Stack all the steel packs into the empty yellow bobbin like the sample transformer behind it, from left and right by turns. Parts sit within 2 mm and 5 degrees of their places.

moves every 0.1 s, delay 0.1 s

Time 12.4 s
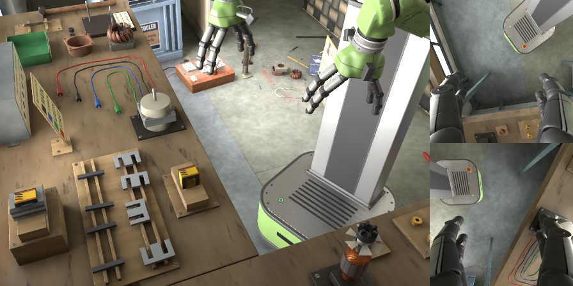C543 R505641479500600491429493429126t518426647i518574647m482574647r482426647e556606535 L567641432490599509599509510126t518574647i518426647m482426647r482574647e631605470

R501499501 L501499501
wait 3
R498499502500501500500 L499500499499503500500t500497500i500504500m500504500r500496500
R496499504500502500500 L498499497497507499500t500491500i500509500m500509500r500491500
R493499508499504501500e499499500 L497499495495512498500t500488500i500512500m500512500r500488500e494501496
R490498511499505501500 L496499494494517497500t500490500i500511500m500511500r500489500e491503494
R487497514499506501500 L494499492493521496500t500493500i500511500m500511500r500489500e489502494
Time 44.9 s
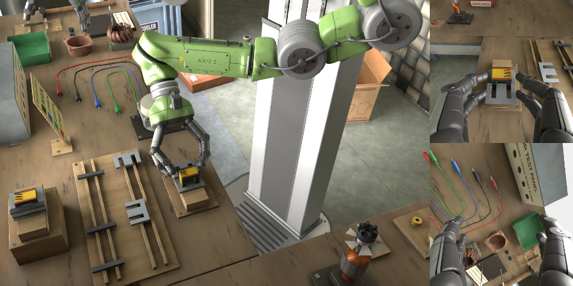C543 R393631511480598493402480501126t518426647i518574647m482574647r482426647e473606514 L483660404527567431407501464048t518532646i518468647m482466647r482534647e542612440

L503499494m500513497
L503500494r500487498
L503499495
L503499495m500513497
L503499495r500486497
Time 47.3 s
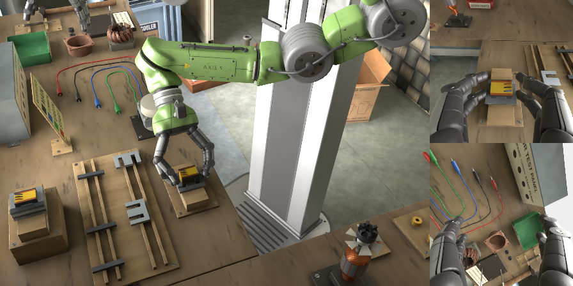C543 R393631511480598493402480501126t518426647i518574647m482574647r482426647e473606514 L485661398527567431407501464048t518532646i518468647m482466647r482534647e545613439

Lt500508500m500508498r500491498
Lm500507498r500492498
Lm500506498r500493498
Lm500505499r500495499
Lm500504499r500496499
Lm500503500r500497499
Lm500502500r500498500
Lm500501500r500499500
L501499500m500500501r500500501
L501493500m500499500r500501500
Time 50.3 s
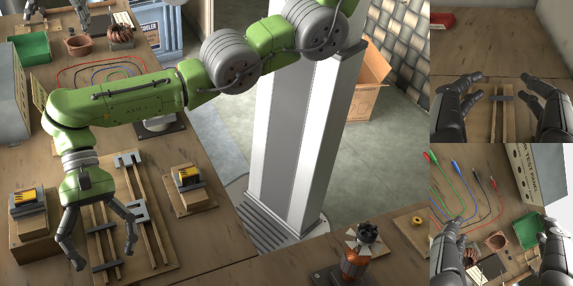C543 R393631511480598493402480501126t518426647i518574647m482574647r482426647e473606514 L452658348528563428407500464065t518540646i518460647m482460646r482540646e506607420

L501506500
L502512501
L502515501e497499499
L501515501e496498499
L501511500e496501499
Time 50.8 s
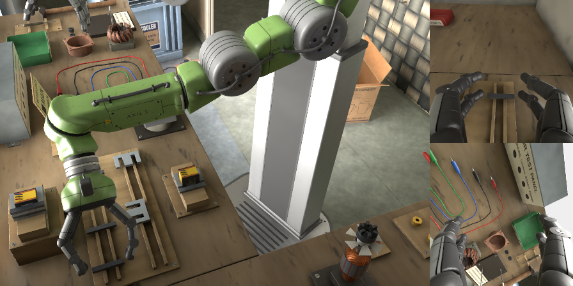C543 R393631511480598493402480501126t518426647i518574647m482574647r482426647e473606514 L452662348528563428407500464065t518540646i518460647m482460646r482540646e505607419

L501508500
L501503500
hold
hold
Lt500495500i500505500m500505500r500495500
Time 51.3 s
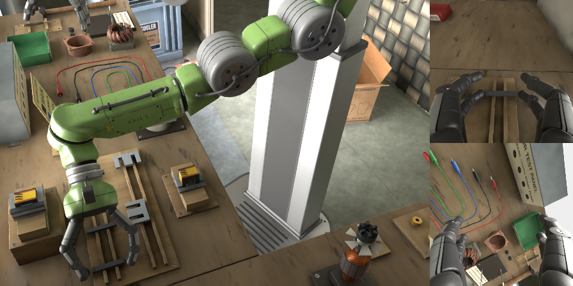C543 R393631511480598493402480501126t518426647i518574647m482574647r482426647e473606514 L451666349528563428407500464065t518540646i518460647m482460646r482540646e504608419

hold
Lt500495500i500505500m500505500r500495500
Li500504499m500504500r500496500
Lt500492499i500512498m500512498r500488498
Lt500487497i500519496m500520496r500480496
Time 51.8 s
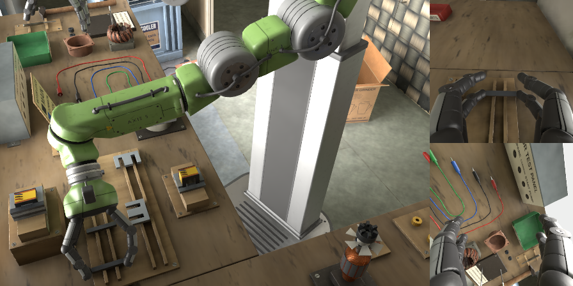C543 R393631511480598493402480501126t518426647i518574647m482574647r482426647e473606514 L451666349528563428407500464053t518535646i518466646m482465646r482535646e504608419

Lt500501500i500498500m500501500r500499500
Li500492502
L502495500
L502489500
L506484504m500502500r500498500
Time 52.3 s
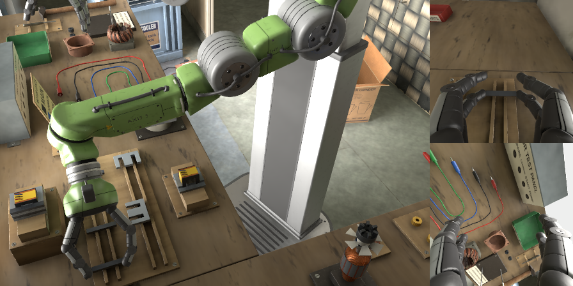C543 R393631511480598493402480501126t518426647i518574647m482574647r482426647e473606514 L451664349528563428407500464051t518534646i518467647m482464646r482535646e505607419

L514481513m500503500
L525484523
L535492531r500497500
L541498536m500503500
L541500537r500496500
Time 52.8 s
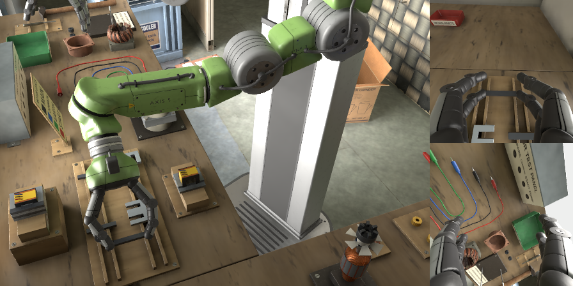C543 R393631511480598493402480501126t518426647i518574647m482574647r482426647e473606514 L463658360527564428407500464052t518534646i518467647m482465647r482535647e517611426

L541500537m500504500
L541501537r500496500
L539501535
L535501532
L528502527m500505500r500495500
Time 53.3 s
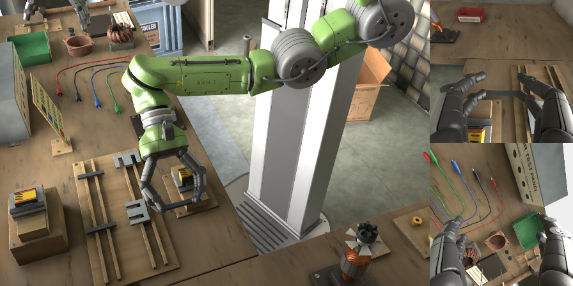C543 R393631511480598493402480501126t518426647i518574647m482574647r482426647e473606514 L483658379527563428406499465052t518534646i518466647m482465647r482535647e540614436

L518503520
L509504514m500505499r500495499
L502504509
L501503505
L501501502m500505499r500495499
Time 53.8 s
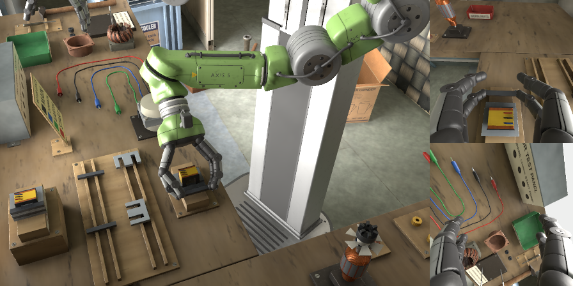C543 R393631511480598493402480501126t518426647i518574647m482574647r482426647e473606514 L489660388528563428407500464052t518534646i518466647m482465647r482535647e548614438

Lm500506499
Lr500494499
L501500500
L500500502
L498501507
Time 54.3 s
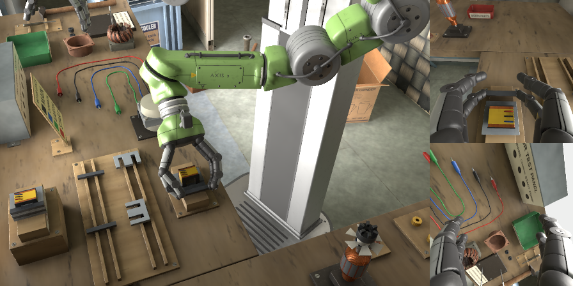C543 R393631511480598493402480501126t518426647i518574647m482574647r482426647e473606514 L489660388528563428407500464052t518534646i518466647m482465647r482535647e548614438

L497501510
L497501509
L499501507r500493499
L500501503m500507499
L501501500
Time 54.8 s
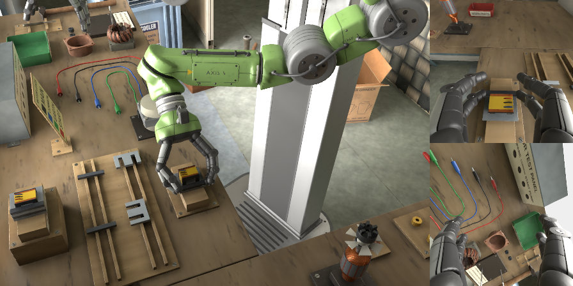C543 R393631511480598493402480501126t518426647i518574647m482574647r482426647e473606514 L487661392528563428407500464052t518534646i518466647m482465647r482535647e546614438

Lm500507498
L501500500r500493498
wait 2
Lt500506501i500494500m500501500r500500499
Li500493500m500499500r500502500
L501500500t500505500m500498500r500503500
Lm500498500r500503501
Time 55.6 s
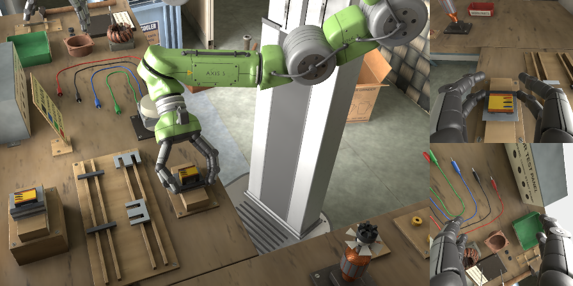C543 R393631511480598493402480501126t518426647i518574647m482574647r482426647e473606514 L487661392528563428407500464060t518538647i518462647m482464646r482535646e546614438

Lm500498500r500504501
Lm500497501
hold
Lm500498500
Lm500499500r500501500
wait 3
Lt500502500i500498500m500498500r500502500
Lt500510503i500490502m500490502r500510502
Lt500522503i500478502m500478502r500522502
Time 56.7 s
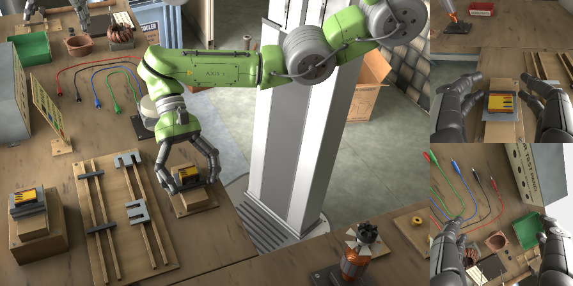C543 R393631511480598493402480501126t518426647i518574647m482574647r482426647e473606514 L487661392528563428407500464065t518541647i518460647m482460647r482541647e546614438

Lt500525501i500473500m500472500r500528500
Lt500519498i500477498m500476498r500523498
Lt500512497
Lt500508497
Li500498499r500502499
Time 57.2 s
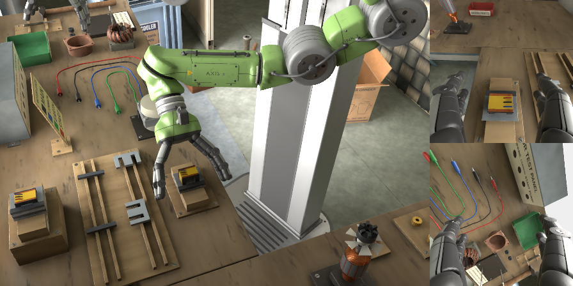C543 R393631511480598493402480501126t518426647i518574647m482574647r482426647e473606514 L487661392528563428407500464126t518572647i518427647m482426647r482573647e546614438

Lt500502500
Lt500500501
L501496500t500490501i500505500m500506500r500495500
L501490500t500487500i500511500m500512500r500489500
L499484499i500512500m500511499r500488500
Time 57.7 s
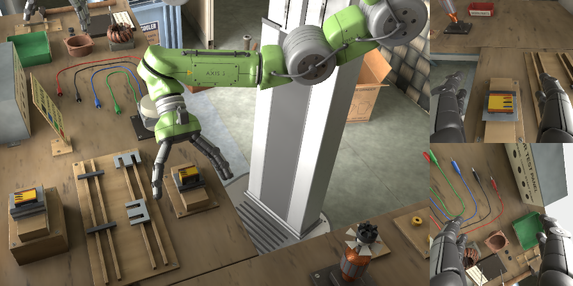C543 R393631511480598493402480501126t518426647i518574647m482574647r482426647e473606514 L487661392528563428407500464126t518572647i518428647m482427647r482572647e546614438

L495478497t500492499i500511499m500510499r500489499
L492479495503499501500t500494500i500511500m500511500r500489500
L492487494510499503500t500495500i500512500m500512500r500488500
L491493493514500505500t500495500i500512500m500512500r500488500
L489496492515501506500t500493500i500512497m500511498r500488497
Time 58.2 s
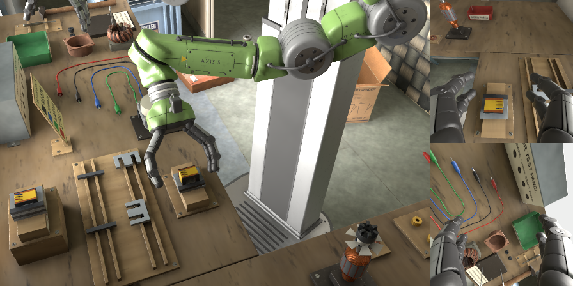C543 R393631511480598493402480501126t518426647i518574647m482574647r482426647e473606514 L484652390527568432407501463094t518557647i518447647m482446647r482553647e544610438

L487498492516501506500t500492500i500512491m500512492r500488491
L486498491516500506500t500492500i500513486m500513487r500487486
L485498490515500507500t500491497i500504493m500510487r500496493
L484499489515500507500t500491493i500503493m500504493r500497493
L484499489515500506500t500491490i500502496m500501496r500498496
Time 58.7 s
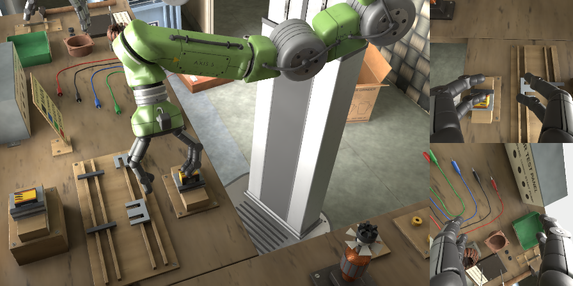C543 R393631511480598493402480501126t518426647i518574647m482574647r482426647e473606514 L476651386518587455407501464063t518545646i518466635m482466635r482534635e538609433

L485498490516500506500t500493490
L486498490516501507500
L486499490515501507500t500497495
L488500491515500506500t500497498i500501499m500502499r500499499
L491502492515500506500t500498501i500505498m500506498r500495498
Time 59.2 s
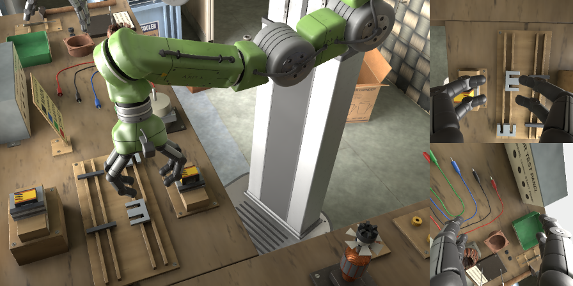C543 R393631511480598493402480501126t518426647i518574647m482574647r482426647e473606514 L467651381507598482407501465050t518534633i518468631m482468631r482532631e530606425

L492506493512500506500t500499499i500499500m500500501r500501500
L491512494507500504500t500500498m500498501r500501501
L492516496503500502500i500497501m500497501
L496517498t500500499r500501500
L500514500
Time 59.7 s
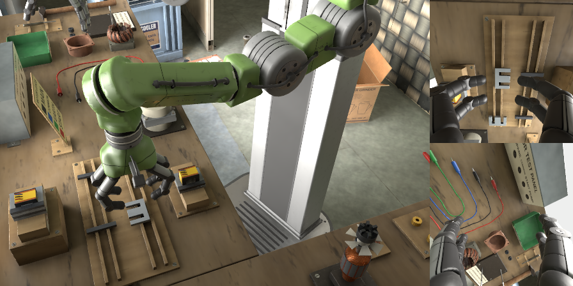C543 R393631511480598493402480501126t518426647i518574647m482574647r482426647e473606514 L461656378500600500407500464048t518532631i518468631m482468631r482531631e525607418

L501509500
L502505500
L502501500500500500500
hold
hold
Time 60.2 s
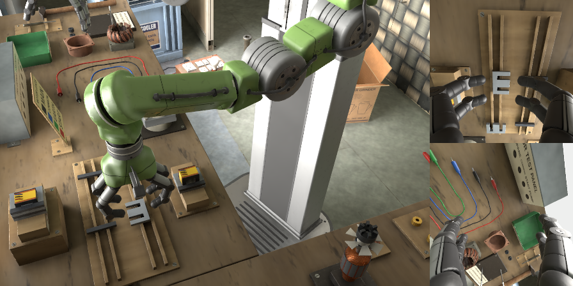C543 R393631511480598493402480501126t518426647i518574647m482574647r482426647e473606514 L461661378500600500407500464048t518532631i518468631m482468631r482532631e526609418

hold
L501504501
L501509501
L501512501
L501513501
L502512501
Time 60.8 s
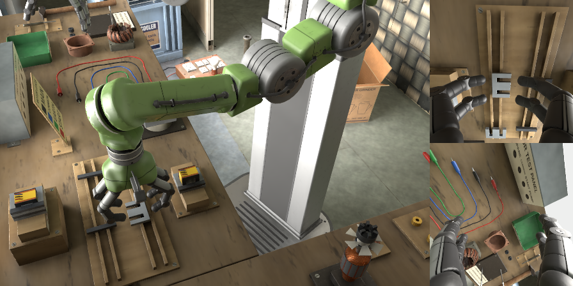C543 R393631511480598493402480501126t518426647i518574647m482574647r482426647e473606514 L461665378500600500407500464048t518532631i518468631m482468631r482532631e526611418

L501508501
L501507501
L501507500
L502506500500499500500
L501504500
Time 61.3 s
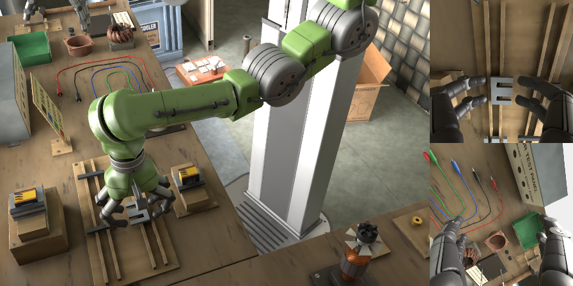C543 R393631511480598493402480501126t518426647i518574647m482574647r482426647e473606514 L461670379500600500407500464048t518532631i518468631m482468631r482532631e526613419

L501502500
hold
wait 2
Lt500495500i500505500m500505500r500495500
hold
Li500505500m500505500r500495500
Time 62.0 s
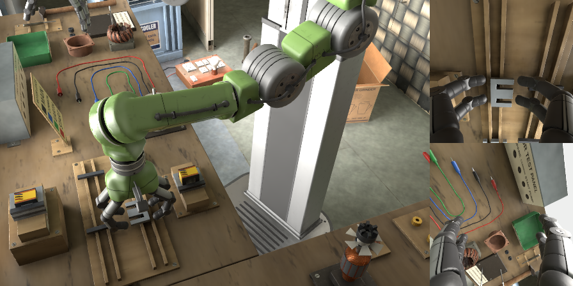C543 R393631511480598493402480501126t518426647i518574647m482574647r482426647e473606514 L461671378500600500407500464046t518531631i518469631m482469631r482531631e526614419

Lt500495500i500505500m500505500r500495500
Li500505500m500505500r500495500
Li500505500m500505500r500495500
Lt500502500i500501500m500501500r500499500
Lt500500498i500504498m500504498r500496498
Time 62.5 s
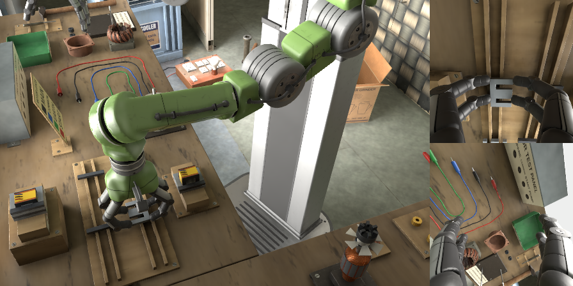C543 R393631511480598493402480501126t518426647i518574647m482574647r482426647e473606514 L461671378500600500407500464033t518525631i518475631m482475631r482524631e526614419

Lt500498498i500505497m500505497r500495497
L501500500t500498499r500495498
hold
Lt500498499i500504499m500505498r500494498
Lt500497499i500505499m500506498r500493498
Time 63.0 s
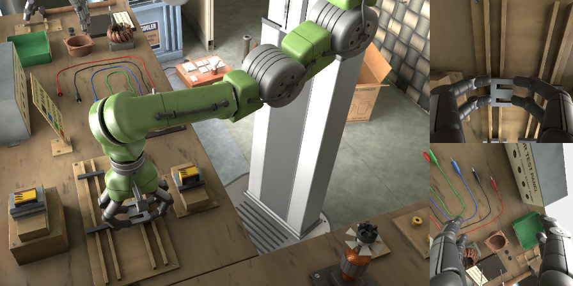C543 R393631511480598493402480501126t518426647i518574647m482574647r482426647e473606514 L461671378500600500407500464032t518525630i518477630m482476630r482524630e526614419

Li500506498m500507498r500492497
Lt500496498i500507497m500508497
L501497500i500508497m500509497r500491496
L501493500t500495498r500490496
L501488500
L501485501500501501500m500509496
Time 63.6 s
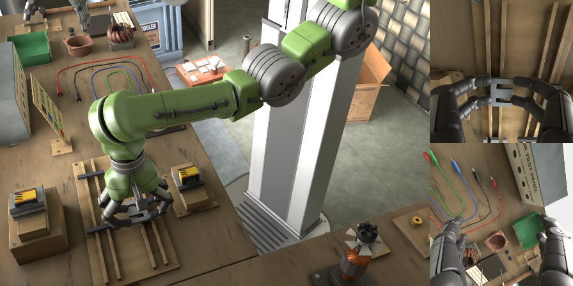C543 R393631511480598493402480501126t518426647i518574647m482574647r482426647e473606514 L461670378500600500407500464032t518525630i518477630m482477630r482524630e526613419

L501487502500504500500
L501493501500510500500
L500497501500514500500
L501498500500516500500
L501499501500517500500
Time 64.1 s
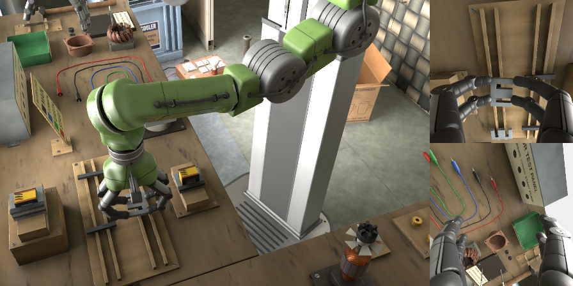C543 R393631511480598493402480501126t518426647i518574647m482574647r482426647e473606514 L461665379500600500403500476032t518525630i518477630m482477630r482524630e526611419

L501499501500517500500
L501498502500517500500
L501499502500517500500
L501499501500517500500
L501499501500516501500
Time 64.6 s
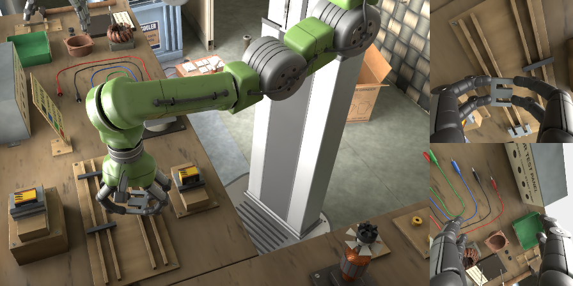C543 R393631511480598493402480501126t518426647i518574647m482574647r482426647e473606514 L461665380500600500400500508032t518525630i518477630m482477630r482524630e526610419

L501499501500516501500
L501499501500517500500
L500499501500517500500
L500499502500517500500
L501499502500517500500
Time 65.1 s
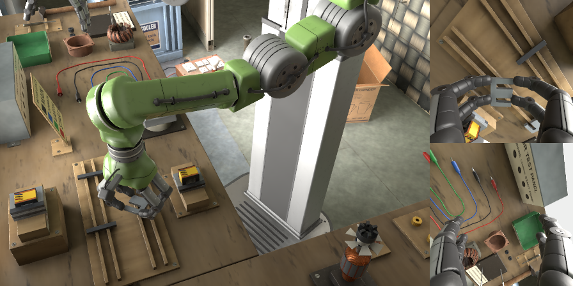C543 R393631511480598493402480501126t518426647i518574647m482574647r482426647e473606514 L460665380500600500408500538032t518525630i518477630m482477630r482524630e526609419

L501499501500517500500
L501500501500517500500
L501499501500517500500
L501500502500516500500
L501500502500516501500
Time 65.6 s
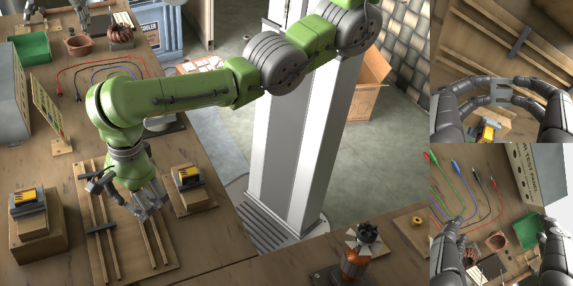C543 R393631511480598493402480501126t518426647i518574647m482574647r482426647e473606514 L460665381500600500425500566032t518525630i518477630m482477630r482524630e526607420

L501500501500517501500
L501499500499517500500
L501499501500517500500
L501500501500517500500
L501503501500514500500
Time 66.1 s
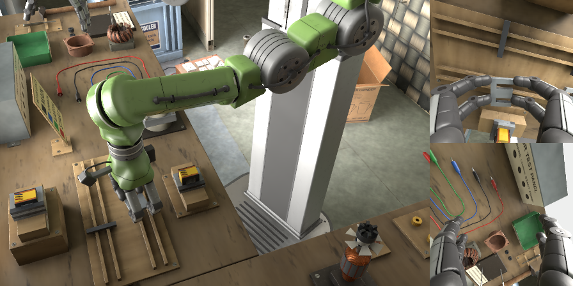C543 R393631511480598493402480501126t518426647i518574647m482574647r482426647e473606514 L460665381500600500449500586032t518525630i518477630m482477630r482524630e527606420

L501507502500510500500e500497501
L501509502500506500500
L501509501
L501508500
L501506500
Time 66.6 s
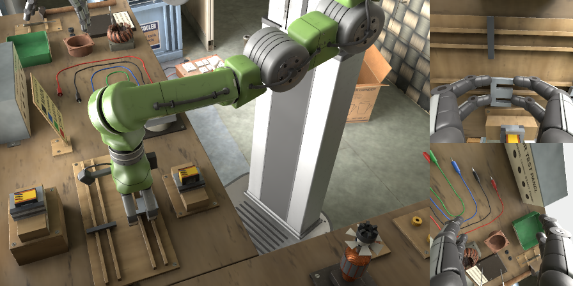C543 R393631511480598493402480501126t518426647i518574647m482574647r482426647e473606514 L460669382500600500464500593032t518525630i518477630m482477630r482524630e527606421

L501503500
hold
L501500500
hold
L501500500500501500500
hold
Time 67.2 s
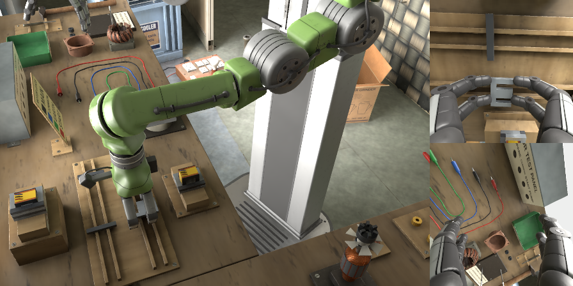C543 R393631511480598493402480501126t518426647i518574647m482574647r482426647e473606514 L460671382500600499464500593032t518525630i518477630m482477630r482524630e527607421

hold
Lt500498499i500504499m500505498r500495498
Lt500500501i500501500m500501500r500499500
Lt500501500i500499500m500499500r500501500
Lt500502500i500498500m500498500r500502500
Lt500503500i500497500m500497500r500503500
Lt500503500i500496500m500496500r500504500
Lt500505500i500493500m500493500r500506500
hold
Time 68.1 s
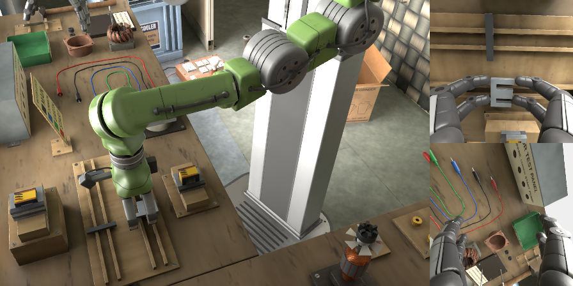C543 R393631511480598493402480501126t518426647i518574647m482574647r482426647e473606514 L460671382500600500464500593039t518529630i518474630m482473630r482528630e527607420

hold
Li500498500
hold
hold
L502492500
L502485500
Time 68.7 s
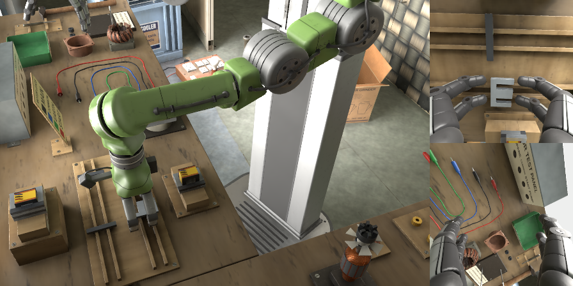C543 R393631511480598493402480501126t518426647i518574647m482574647r482426647e473606514 L460671382500600500464500593048t518532630i518469630m482468630r482532630e527607420

L501481500
L501481500500499500500
L501484500
L501490500
hold
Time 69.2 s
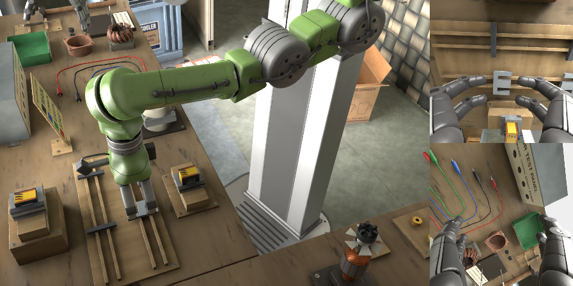C543 R393631511480598493402480501126t518426647i518574647m482574647r482426647e473606514 L460662382500600499463501593048t518532630i518469630m482468630r482532630e527604421

L501498500
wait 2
Lt500500501i500499501m500500501r500501501
Lt500504506i500494506m500495506r500505506
Lt500514513i500482514m500482514r500518514
Lt500529515i500468515m500468515r500532515
Lt500532510i500466509m500466509r500534509
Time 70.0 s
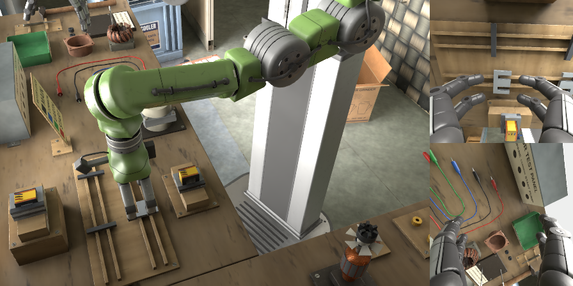C543 R393631511480598493402480501126t518426647i518574647m482574647r482426647e473606514 L460661382500600499463501593070t518542641i518456641m482456641r482544641e527603420

Lt500523504
Lt500513500i500490500m500490500r500510500
Lt500506499m500497500r500503500
hold
L502498500t500496499i500503500m500503500r500497500
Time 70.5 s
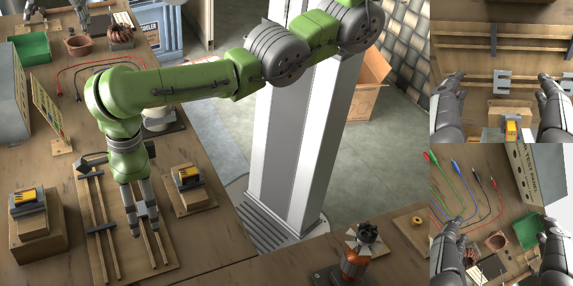C543 R393631511480598493402480501126t518426647i518574647m482574647r482426647e473606514 L460661382500600499463501593126t518573647i518426647m482426647r482574647e527603420

L502493500t500489500i500509500m500509500r500491500
L501487500t500488500i500512500m500511500r500489500
L502486501498496501500t500490500i500511500m500511500r500489500
L503488501495491503500t500494500i500511500m500511500r500489500
L503493500493488504500t500496500i500511500m500511500r500489500
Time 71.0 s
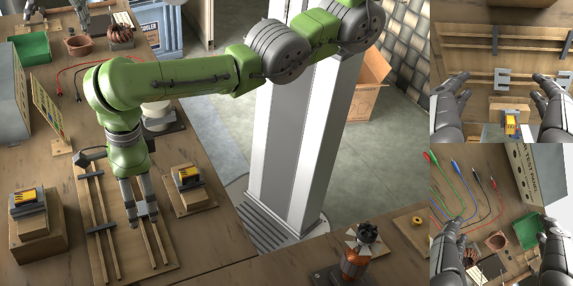C543 R393631511480598493402480501126t518426647i518574647m482574647r482426647e473606514 L460657382499600498461501592106t518560647i518439647m482438647r482562647e527602421

L502497500492486504500t500496500i500511500m500511500r500490500
L502499501492485503500t500494500i500511500m500511500r500490500
L502499501492485503500t500493500i500511500m500511500r500489500
L502499501491485504500t500492500i500504500m500504500
L502500501491485504500t500492500i500504500m500504500r500496500
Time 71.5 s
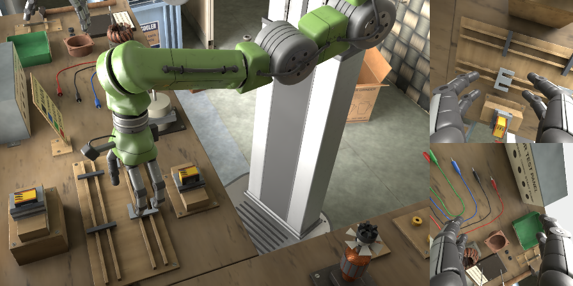C543 R393631511480598493402480501126t518426647i518574647m482574647r482426647e473606514 L461655381495598483439510578081t518552647i518455647m482455647r482546647e532605426

L502500501492486504500t500492500m500503500r500497500
L502500500492486504500t500498500i500510499m500510499r500491499
L502500500491485504500t500502500i500502500m500502500r500499500
L502500501491485504500t500498500m500499500r500501500
L502500501492485504500
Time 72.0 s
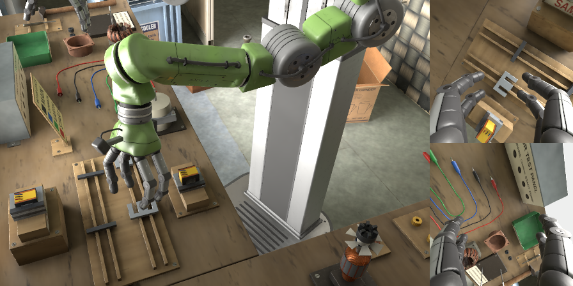C543 R393631511480598493402480501126t518426647i518574647m482574647r482426647e473606514 L461655381495594466419516556065t518544647i518463647m482463647r482537647e535609430

L502500501492485504500i500498500
L502499500491485504500
L502500500491485504500
L502500500492485504500
L502501501492486504500
